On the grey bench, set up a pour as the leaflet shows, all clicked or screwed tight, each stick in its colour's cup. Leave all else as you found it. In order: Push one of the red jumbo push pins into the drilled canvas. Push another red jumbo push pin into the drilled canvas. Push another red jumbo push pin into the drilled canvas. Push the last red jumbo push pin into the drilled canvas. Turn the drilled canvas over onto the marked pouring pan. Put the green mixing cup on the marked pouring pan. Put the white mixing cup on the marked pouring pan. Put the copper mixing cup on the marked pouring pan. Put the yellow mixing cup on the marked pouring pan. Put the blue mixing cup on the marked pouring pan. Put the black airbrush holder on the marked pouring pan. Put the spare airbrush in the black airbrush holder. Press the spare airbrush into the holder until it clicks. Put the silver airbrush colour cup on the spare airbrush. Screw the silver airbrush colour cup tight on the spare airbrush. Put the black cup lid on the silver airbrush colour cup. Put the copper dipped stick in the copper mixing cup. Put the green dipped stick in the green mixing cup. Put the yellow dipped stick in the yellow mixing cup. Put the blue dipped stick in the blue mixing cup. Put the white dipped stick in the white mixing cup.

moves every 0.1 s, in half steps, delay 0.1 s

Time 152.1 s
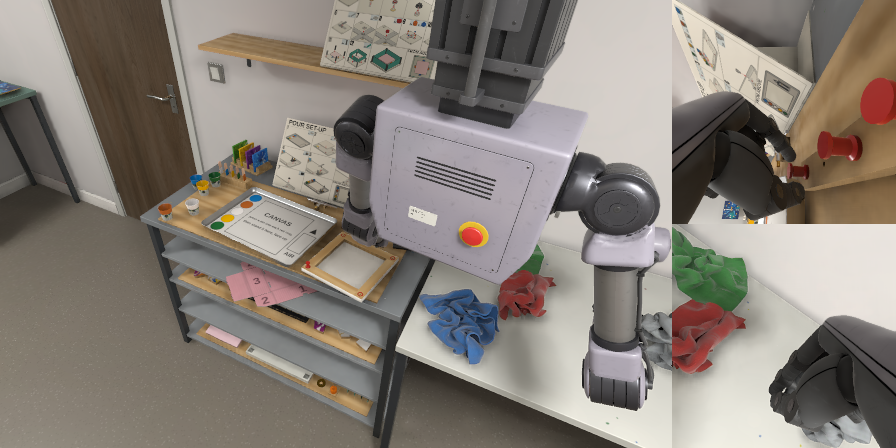C538 R684696442496600492553509584000t515543622i521553626m505549625r488542560l473539554e636672358 L521746569431570520497524403012t515473625i522435626m505456572r489459564l473462557e527673474

Lr500500502
Lr500500501
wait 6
L501498498
L506488497
L513476496
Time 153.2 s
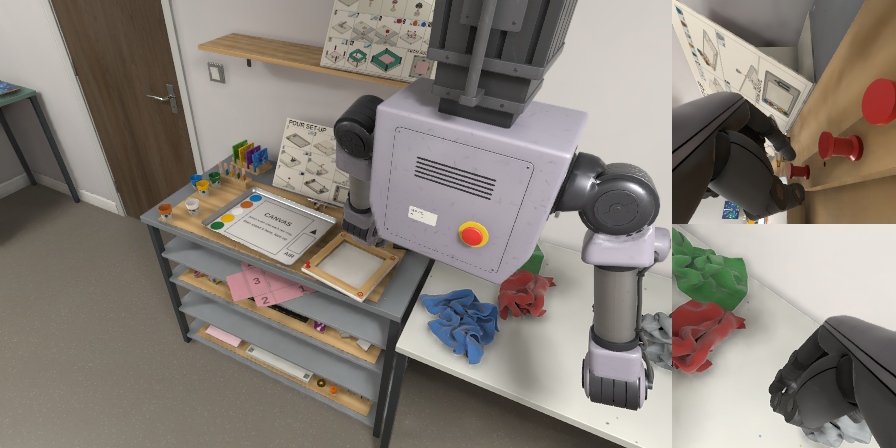C538 R684696442496600492553509584000t515543622i521553626m505549625r488542560l473539554e636672358 L521745569431570520497524403013t515473625i522434626m505456574r489460566l473463560e527673473

L521460495
L522450493
L517444493
L513442496
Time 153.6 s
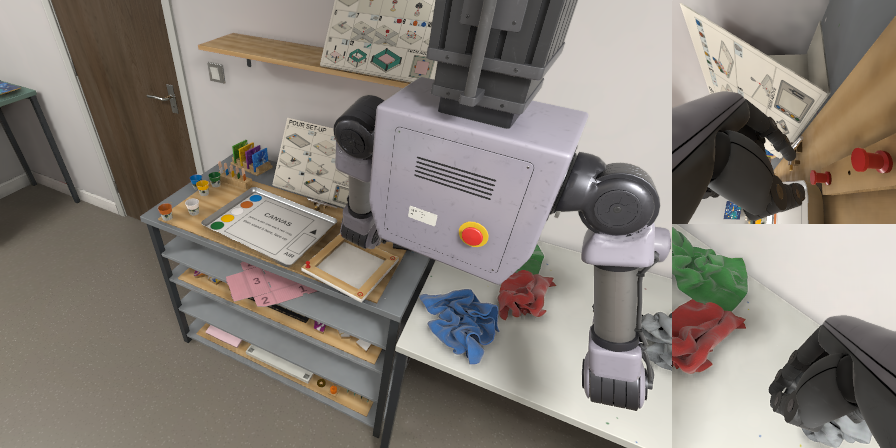C538 R684696442496600492553509584000t515543622i521553626m505549625r488542560l473539554e636672358 L525736568431570520497524403013t515473625i522434626m505456574r489460566l473463560e526675467

L507462499
hold
hold
hold
Lt500501500i500498500m500500501
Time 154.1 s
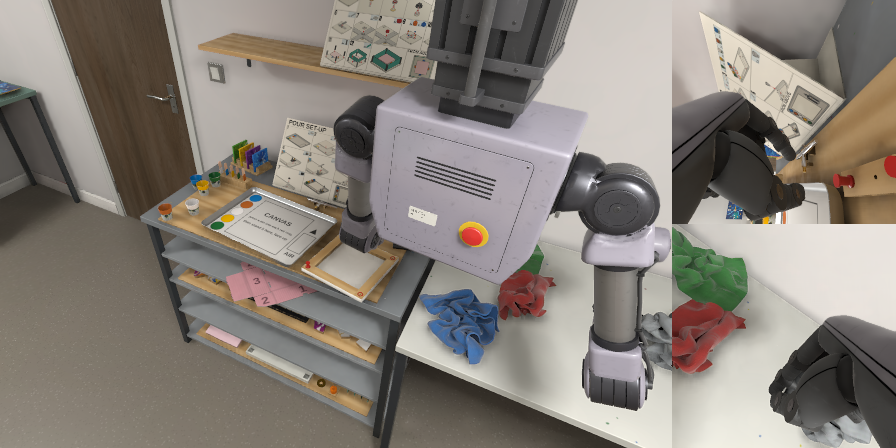C538 R684696442496600492553509584000t515543622i521553626m505549625r488542560l473539554e636672358 L526731568431570520497524403013t515473625i522434626m505456574r489460566l473463560e525676465

Lt499509502i501488502m500499512
Lt499523502i502474502m500487534
Lt500533499i503466498m500456547
Lt501530497i503473496m500442538
Lm500452517
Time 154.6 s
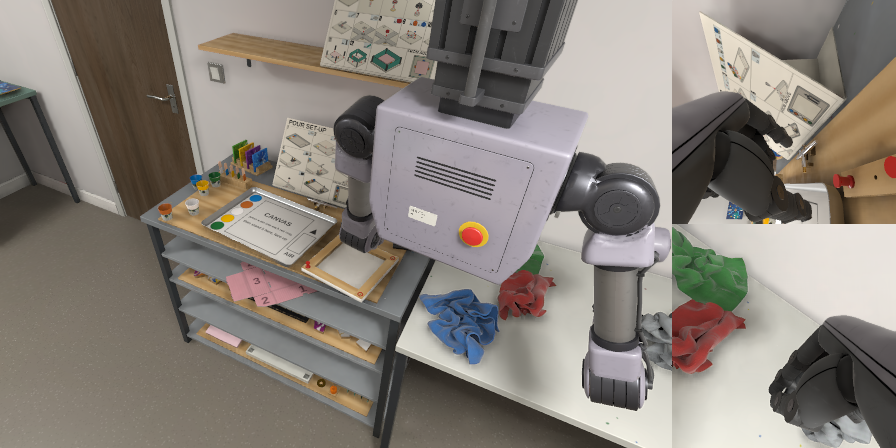C538 R684696442496600492553509584000t515543622i521553626m505549625r488542560l473539554e636672358 L526731568431570520497524403065t515499626i525405627m505433617r489460566l473463560e525676465

Lm500473503
Lm500490499
hold
B500501500
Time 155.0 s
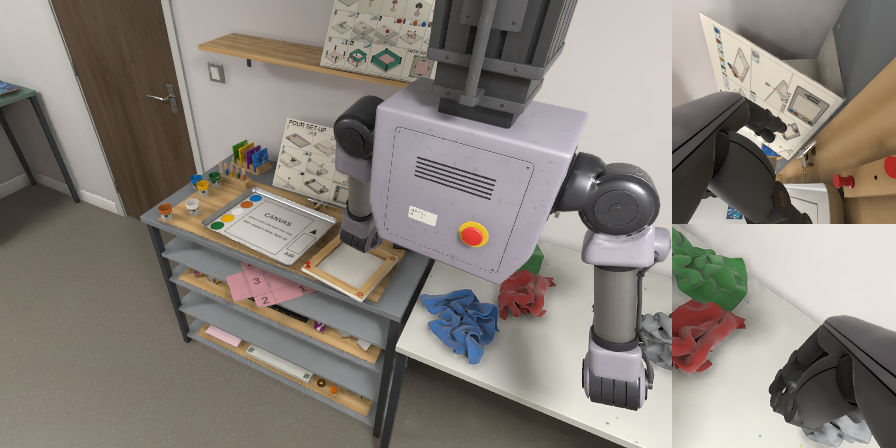C538 R684696442496600492553509584000t515543622i521553626m505549625r488542560l473539554e636672358 L526731568431570520497524403096t515512623i526395625m505394626r489460566l473463560e525676465

B499508498
B498520494
B497535489
B495548485
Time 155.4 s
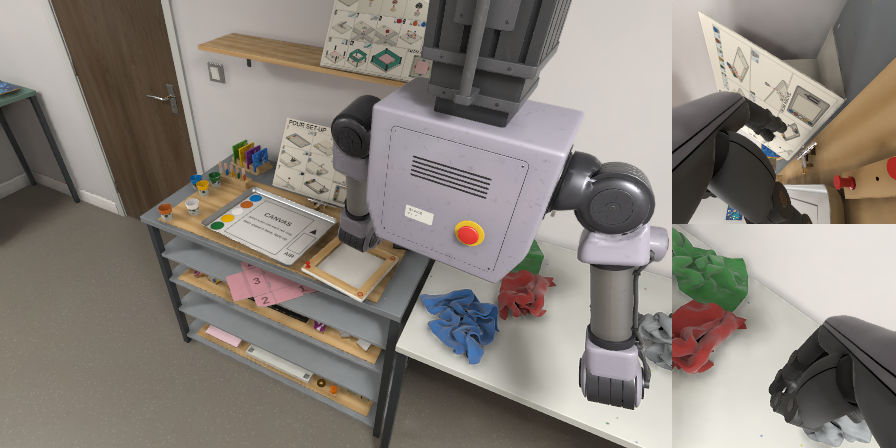C538 R680696442496600492554509584000t515543622i521553626m505549625r488542560l473539554e629672360 L524731570431570521496524403096t515512623i526395625m505393625r489460566l473463560e520676469

L496498503 B494558482
B494563481
B495563481
L502500501500500500500 B495558482
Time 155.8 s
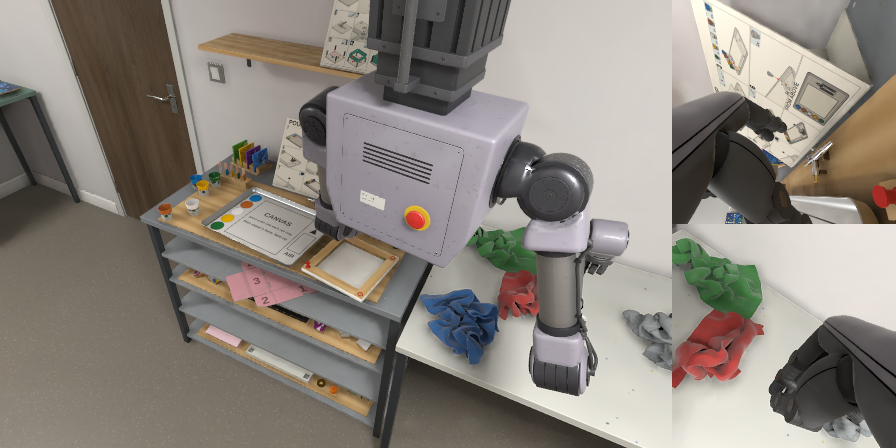C538 R660696448495600492558509581000t515543622i521553626m505549625r488542560l473539554e605672368 L510731583432569524491525403096t515512623i526395625m505393625r489460566l473463560e501676483

B495552484
B496540488
B498526492
B499512496
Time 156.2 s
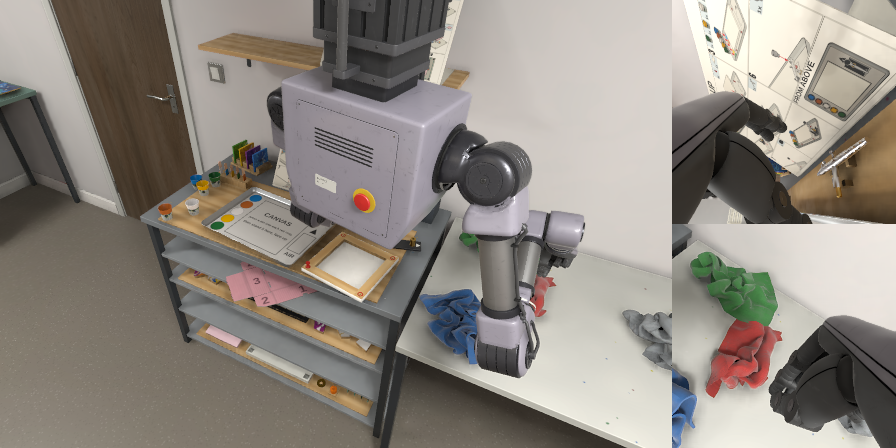C538 R645696452495600492561509578000t515543622i521553626m505549625r488542560l473539554e590672374 L500731594433569527487525404096t515512623i526395625m505393625r489460566l473463560e490676492

B498509497
B496518494
B493533489
B490548485
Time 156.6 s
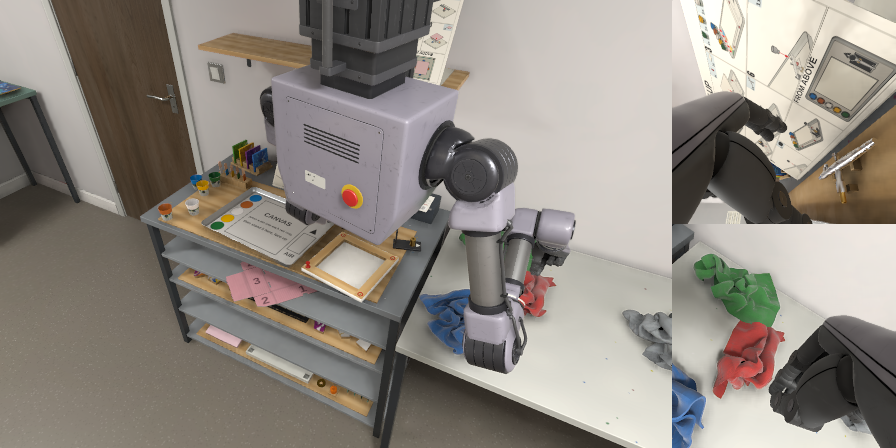C538 R641695453495600492563509577000t515543622i521553626m505549625r488542560l473539554e584672376 L499731596434570527486524404096t515512623i526395625m505393625r489460566l473463560e486676495

B488557483
B487563481
B488562481
B488559481
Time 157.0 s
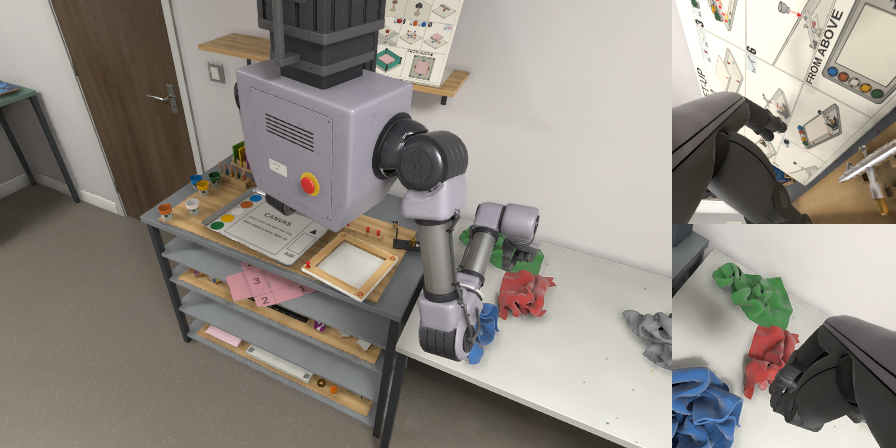C538 R619696459494600493567509574000t515543622i521553626m505549625r488542560l473539554e555672385 L484731609435569531481524405096t515512623i526395625m505393625r489460566l473463560e464676510

L503500499 B490552483
B492540487
B495526492
B497512496
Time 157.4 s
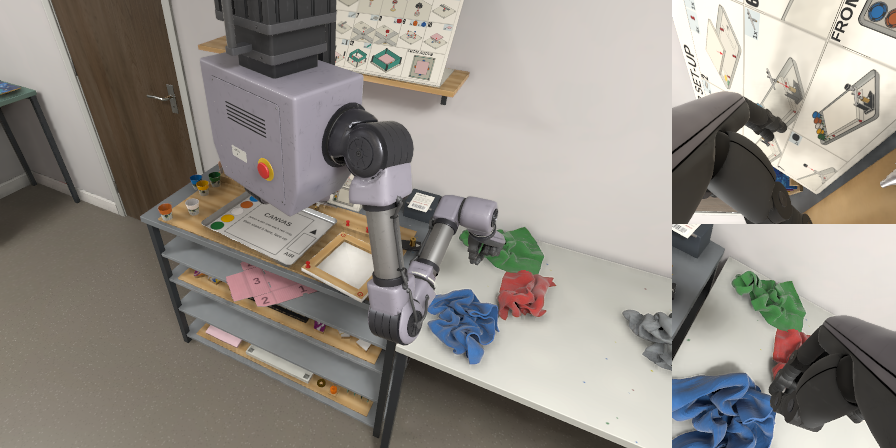C538 R602696464494600493570509571000t515543622i521553626m505549625r488542560l473539554e537672392 L474731620436569534476525406096t515512623i526395625m505393625r489460566l473463560e452676521

hold
hold
hold
hold
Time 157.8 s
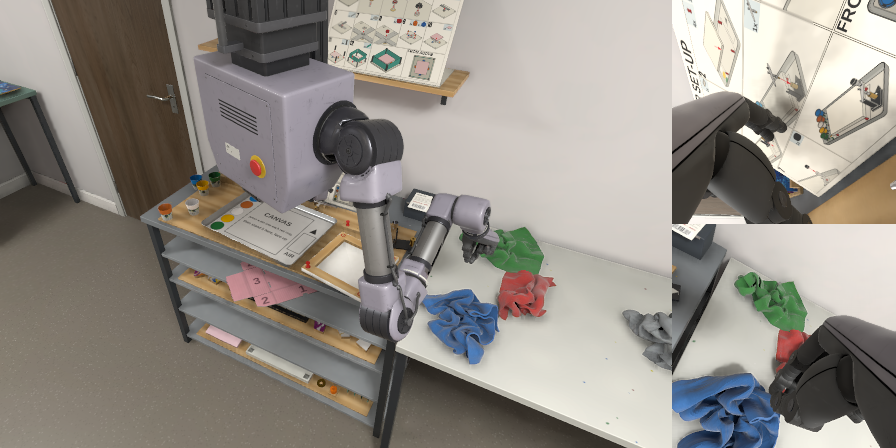C538 R601696464494600493570509571000t515543622i521553626m505549625r488542560l473539554e536672393 L474731621437570534476524406096t515512623i526395625m505393625r489460566l473463560e451676521

hold
hold
L499500493495508497500t500493501i500503501m500504500
L500500482491518495500t500489501i499506501m500507500
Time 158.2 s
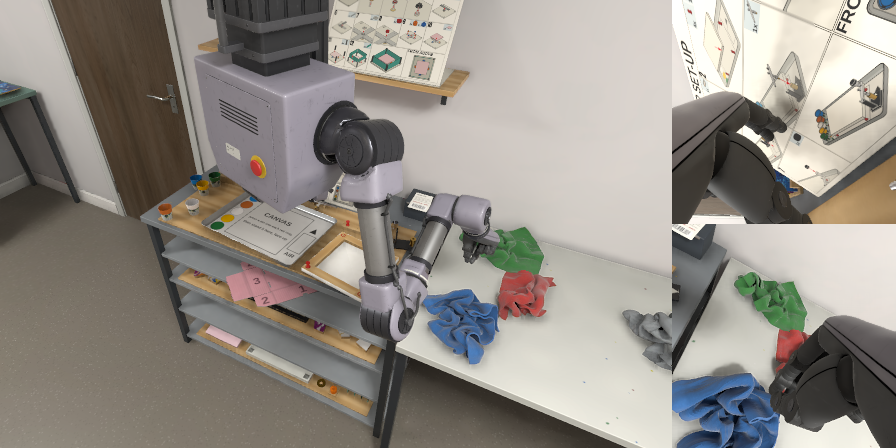C538 R601696464494600493570509571000t515543622i521553626m505549625r488542560l473539554e536672392 L474731621437569534476524406096t515512623i526395625m505393625r489460566l473463560e451676521

L510502467488526494500t499487501i499510501m500510500
L525502457484530492500t499488500i499510500m500511500
L537502450482532491500t500489500i499510499m500511500
L538502448482534491500t500489500i499510499m500511500
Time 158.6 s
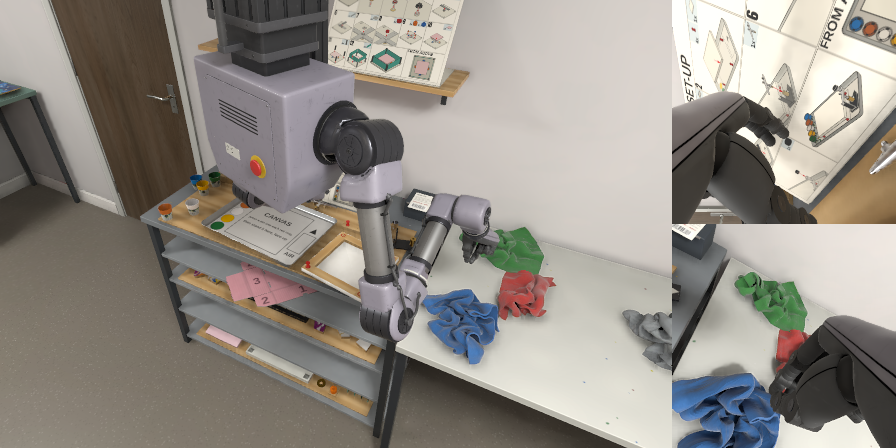C538 R601696464494600493570509571000t515543622i521553626m505549625r488542560l473539554e536672393 L476731615446575538462518409079t515498624i525405626m505404625r489460566l473463560e445678514

L536502449484534492500t500489500i499510500m500511500
L534500452484534492500t500488500i499510500m500511500
L536502453482534491500t500489500i499511500m500511500
L536502453482534491500t500491500i499511500m500511500
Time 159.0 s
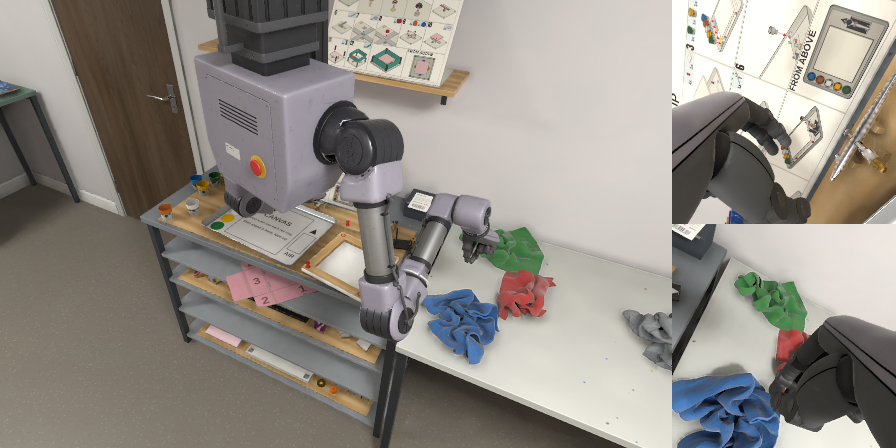C538 R601696464494600493570509571000t515543622i521553626m505549625r488542560l473539554e536672393 L485732605460583540442510419052t515485624i524418625m505417625r489460566l473463560e441678504

L534502452482534491500t500491500i499511500m500511500
L534502452484532492500t500493500i499510500m500511500
L535502455483532494500t500497500i500502500m500502500
L536502453481534493500t500501500i500501500m500501500
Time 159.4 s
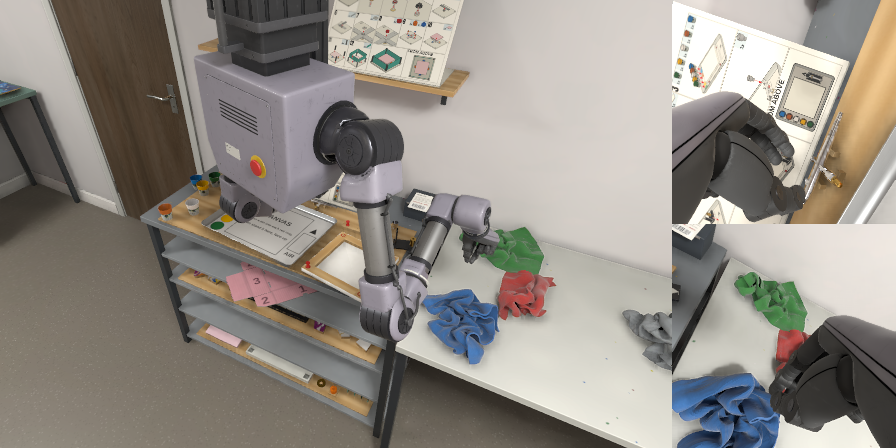C538 R601696464494600493570509571000t515543622i521553626m505549625r488542560l473539554e536672393 L492733595474589537425506434028t515474624i522431625m505431625r489460566l473463560e439678498

L536500453482534491500t500499500i500502500m500502500
L533502454482534491500t500497500i500502500m500503500
L536502453482534491500t501492498i500504499m500504499r500500498l500500498
L535502455481534493500t500499500i500501500m500501500r500500501l500499500
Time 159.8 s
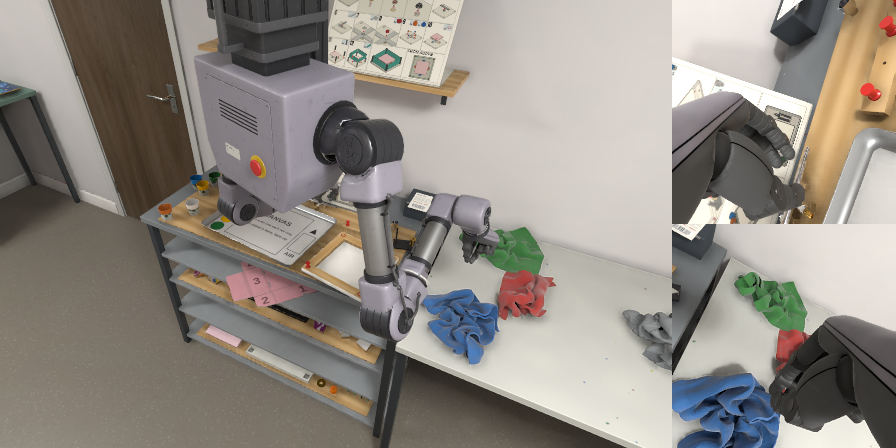C538 R601696464494600493570509571000t515543622i521553626m505549625r488542560l473539554e536672393 L500733585488594531412504453024t515472625i522434625m505434625r489460566l473463560e439678495

L536502453481534493500i500501500r500500501l500500501
L536502456482532491500r500500501l500500501
L535502458482530491500
L533502458483528494500
